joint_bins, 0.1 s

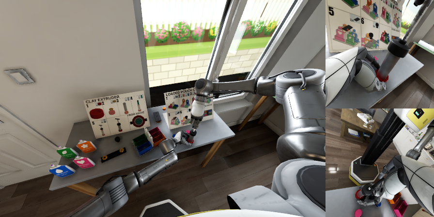R joints 71 69 -93 86 -53 82 53, 496 -315 209, 0 -1 -100, -83 56 0, 19, tips 15 26 134, 16 75 136, 7 47 80, -11 44 71. L joints 27 -5 -66 64 4 -17 89, 501 -312 16, -21 -80 -57, -97 25 0, 26, tips 13 -19 134, 16 -75 135, 7 -48 68, -11 -47 60. Torso joints 838. Camera 135 -23 741, 70 -16 -69, -22 -98 0

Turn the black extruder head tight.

135 121 127 127 116 145 107 53 128 128 128 128 128 128 128 128 128 128 128 128 128 128 128 128 128 128 128 28 128 127 128 128 128 128 128 128 128 128 128 128 128
